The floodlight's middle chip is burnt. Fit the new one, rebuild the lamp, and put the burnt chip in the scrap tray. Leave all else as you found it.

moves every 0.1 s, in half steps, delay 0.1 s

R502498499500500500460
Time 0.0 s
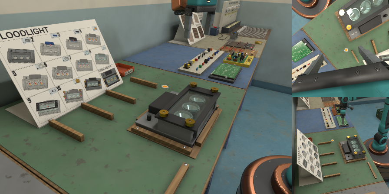C528 R546534439500600500424500436110

R497498486500500500460
R488498466500498500460
R474496435500498500466
R461496406
R450498380500498500500
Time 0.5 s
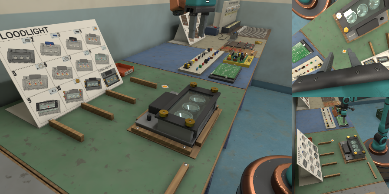C528 R543534433500600500424500435040

R442498364
R438498352498496501500
R436498349
R436502347
R436508349498498501500
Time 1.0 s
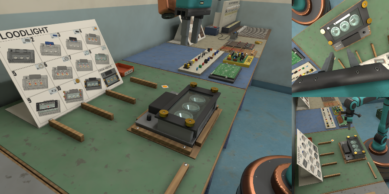C528 R531534404500600500425501434040

R440528354
R444552363499498503500
R454576385499498503500
R464594413498496501500
R477598442
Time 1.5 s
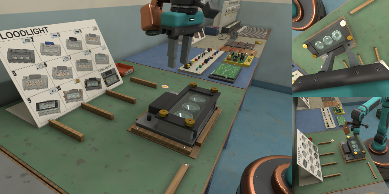C528 R518545374500600501427500432040

R488592466
R496574482
R502554493
R503534497501498502500
R502518499
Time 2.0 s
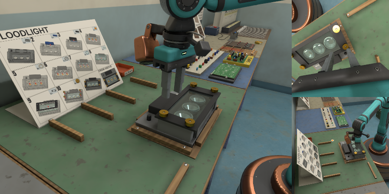C528 R517560370500600500427500432040

R502506499
hold
hold
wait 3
R504494501
hold
